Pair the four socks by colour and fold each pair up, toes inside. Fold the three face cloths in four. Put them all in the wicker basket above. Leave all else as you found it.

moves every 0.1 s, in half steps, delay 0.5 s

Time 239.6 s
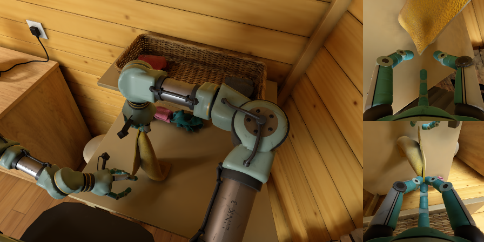C552 R478638354493598518439481577000t500492648i507505649m494504648e542573306 L465697331573561530563423503048t500532647i528484647m473484647e358641333

L508498518
L508498520503496503500
L508498518504496501500
L507498516
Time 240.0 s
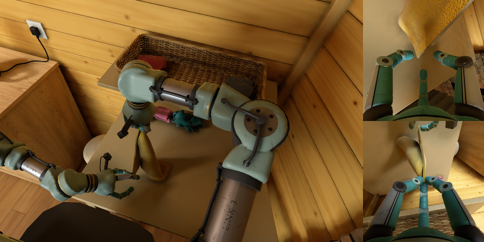C552 R478638354493598518439481577000t500492648i507505649m494504648e542573306 L467697333571561534564423505048t500532647i528484647m473484647e361643333

L505496513504498501500
L504496509
hold
L502498500
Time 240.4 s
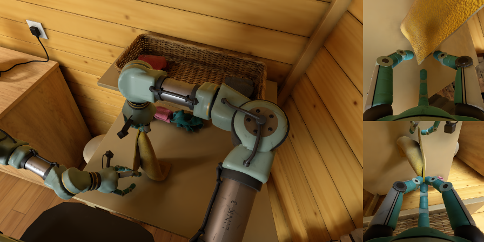C552 R478638354493598518439481577000t500492648i507505649m494504648e542573306 L468697336569562538565424505048t500532647i528484647m473484647e363643334

hold
hold
Lt500497500i498501500m502502500
Lt500495500i496502500m504503500
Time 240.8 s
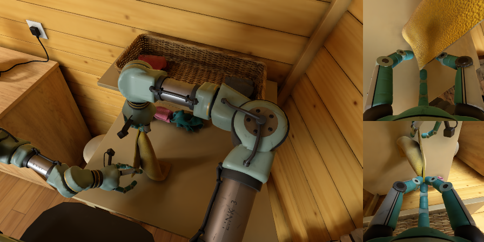C552 R478638354493598518439481577000t500492648i507505649m494504648e542573306 L469697338569561539565424504048t500532647i528484647m473484647e364643335

Lt500495500i496502500m504503500
Lt500495500i496502500m505502500
Lt500495500i496502500m505502500
Lt500495500i496502500m505502500
Lt500495500i496502500m505503500
Lt500495500i496502500m504503500
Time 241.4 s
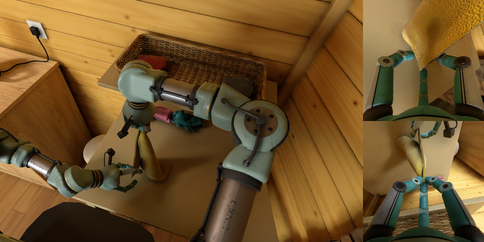C552 R478638354493598518439481577000t500492648i507505649m494504648e542573306 L469697339569561540565424504041t500528647i525486647m475486647e364643335

Lt500495500i496502500m505503500
Lt500495500i496503500m505503500
Lt500495500i496503500m505503500
Lt500495500i496503500m505503500
